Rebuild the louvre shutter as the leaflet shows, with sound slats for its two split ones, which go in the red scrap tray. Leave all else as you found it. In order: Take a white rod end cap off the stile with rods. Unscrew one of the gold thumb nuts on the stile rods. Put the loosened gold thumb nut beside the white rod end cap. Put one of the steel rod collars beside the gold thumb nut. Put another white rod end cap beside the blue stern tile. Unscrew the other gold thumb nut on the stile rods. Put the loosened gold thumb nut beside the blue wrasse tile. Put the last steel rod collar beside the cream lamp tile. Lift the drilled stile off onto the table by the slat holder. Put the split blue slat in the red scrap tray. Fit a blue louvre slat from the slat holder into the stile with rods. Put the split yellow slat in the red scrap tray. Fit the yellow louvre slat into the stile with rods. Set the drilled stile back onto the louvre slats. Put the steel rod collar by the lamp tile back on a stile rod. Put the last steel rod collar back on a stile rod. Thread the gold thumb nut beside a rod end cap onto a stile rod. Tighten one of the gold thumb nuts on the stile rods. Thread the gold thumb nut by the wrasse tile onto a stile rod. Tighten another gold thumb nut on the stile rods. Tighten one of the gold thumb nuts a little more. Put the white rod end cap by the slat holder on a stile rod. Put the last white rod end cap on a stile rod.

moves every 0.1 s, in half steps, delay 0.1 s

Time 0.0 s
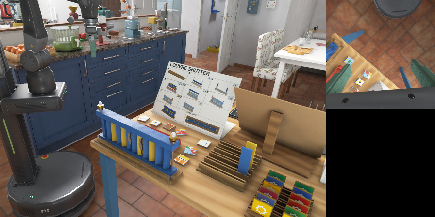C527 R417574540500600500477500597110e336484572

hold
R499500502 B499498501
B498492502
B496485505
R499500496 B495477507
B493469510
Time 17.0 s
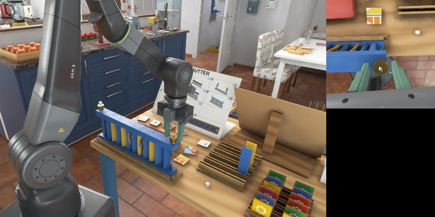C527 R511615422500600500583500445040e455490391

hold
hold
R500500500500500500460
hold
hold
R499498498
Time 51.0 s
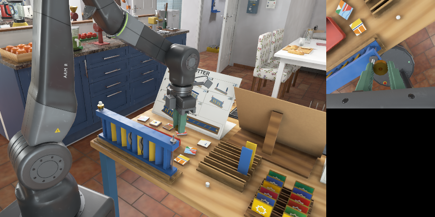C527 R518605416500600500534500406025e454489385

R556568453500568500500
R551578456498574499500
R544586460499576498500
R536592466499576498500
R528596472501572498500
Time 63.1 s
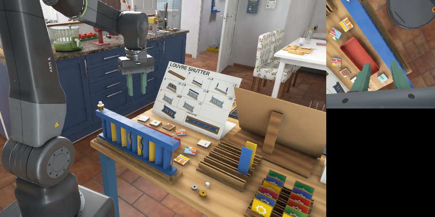C527 R472584452501600499404500470036e433485378

R414502564502546501500
R414510564502546501500
R416518564501544502500
R419530563501542502500
R422544560499538502500
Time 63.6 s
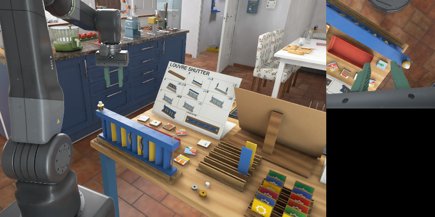C527 R451586467500600500400501508036e429486389

R432558552500534500500
R445570541502530501500
R464568527501524502500
R479556515501516502500
R492536506502508501500
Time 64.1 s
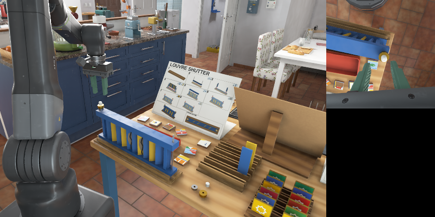C527 R436604479500600499407500536036e426491404

R498514499
hold
R501500498
hold
hold
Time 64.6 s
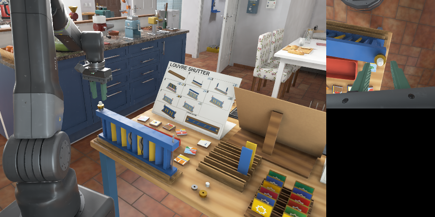C527 R436606479500600500407500537036e425492405

hold
hold
R502498499
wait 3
R501512498500502500495
R501524498
R501528498
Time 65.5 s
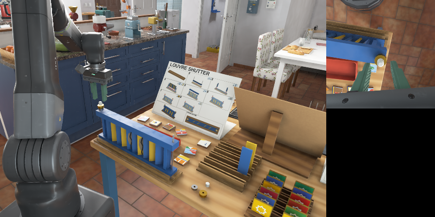C527 R436608479500600500408500538036e425492407

R501524496
R501514496
hold
hold
hold
hold
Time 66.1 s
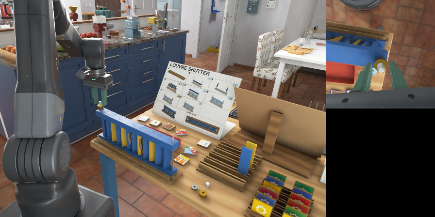C527 R436612479500600500407500538031e425493409

R501498498500500500494
hold
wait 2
R501500498500500500494
hold
R501500498500500500494
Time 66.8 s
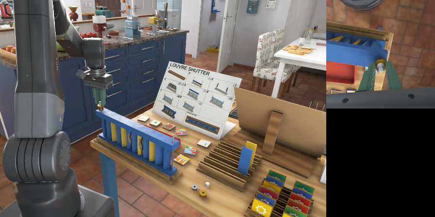C527 R436612479500600500407500538019e425493409

hold
R501498498500500500495
hold
R501498498500500500495
hold
R498498499
R496498501
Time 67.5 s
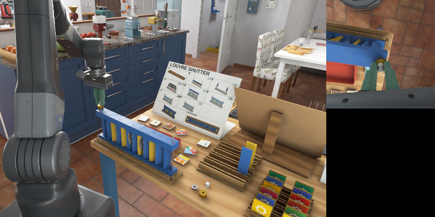C527 R436612479500600499408501538013e425493409

R495496503
R498494501
R498490499
R501486498
hold
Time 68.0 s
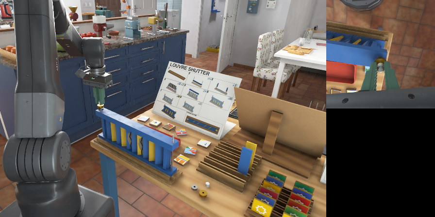C527 R435610479500600499407501538013e425493409

R501496498
hold
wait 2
R502482499
R505468503
R514470516
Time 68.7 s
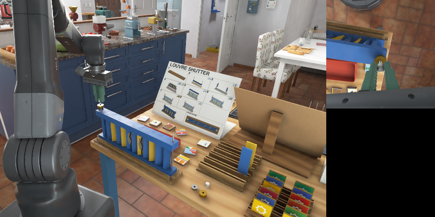C527 R436607480500600499407500538013e425492407

R525486532
R537510547
R546532558
R549548563
R549558563
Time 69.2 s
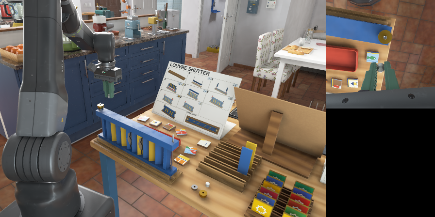C527 R446611493500600499408500538013e429499420

R546566560
R544570558
R542572553
R541576548
R536582545
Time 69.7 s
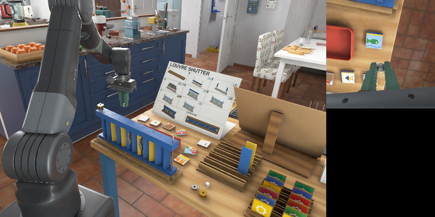C527 R458631509500600499407500538013e436515441

R531586539
R523586531
R517582521
R509564511
R503542503
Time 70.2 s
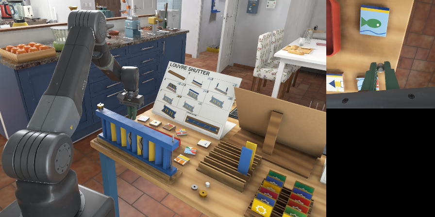C527 R464655518500600499407500538013e440532454

R501520498
hold
hold
R501500498502500501527
hold
hold
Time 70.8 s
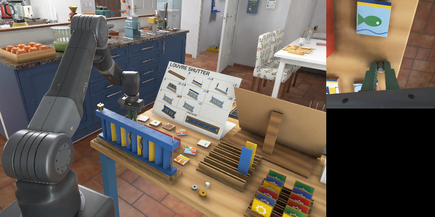C527 R464656517500600500407500538013e440533455

hold
hold
hold
hold
hold
R501486498
